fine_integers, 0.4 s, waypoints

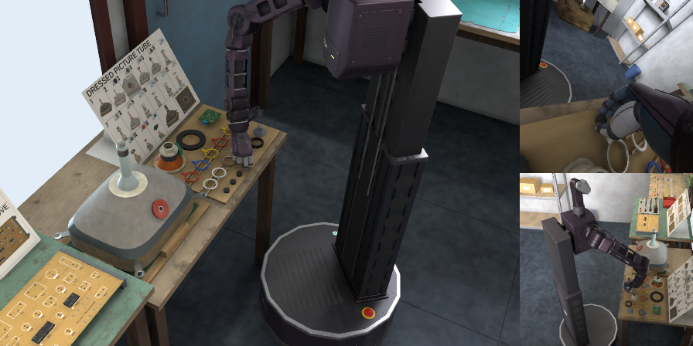R 299 -152 722, 0 0 -100, 0 100 0, 14, tips 13 25 104, 20 52 105, 6 51 105, -8 34 53, -18 33 48. Base. Camera 620 1231 2067, -19 -69 -70, -97 23 3
29861,-15178,72238,67,-31410,38,1355,1303,2528,10444,1950,5175,10474,575,5112,10541,-828,3358,5288,-1755,3270,4822,0,0,0

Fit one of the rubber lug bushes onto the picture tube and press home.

29853,-15160,72225,69,-31406,33,2,1347,3576,10173,1951,4787,10393,494,4399,10255,-816,3348,4929,-1736,3272,4550,-18,5,0
